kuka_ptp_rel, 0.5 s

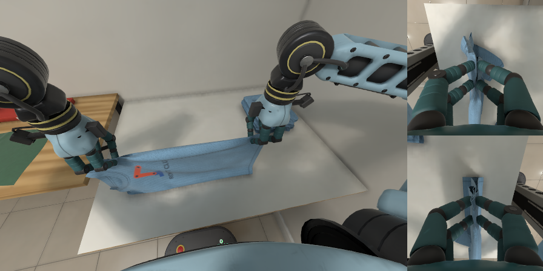R joints 126 64 -101 129 -65 96 64, 342 -206 976, 0 0 -100, -100 -3 0, 0, tips 19 -9 129, 19 7 128, -19 8 128, -19 -8 129. L joints 126 63 -100 131 -64 96 69, 332 200 976, 0 0 -100, 100 2 0, 0, tips 19 10 129, 19 -7 128, -19 -8 128, -19 8 128. Torso joints 582. Base. Camera 128 -13 1277, 63 -10 -77, -16 -99 0

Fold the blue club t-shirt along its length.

R: PTP_REL {A1 1.17, A2 1.52, A3 1.10, A4 2.82, A5 1.75, A6 0.78, A7 1.78}
R: GRIP(0.0)
L: PTP_REL {A1 1.39, A2 1.42, A3 0.94, A4 2.76, A5 1.92, A6 0.64, A7 1.74}
L: GRIP(0.0)
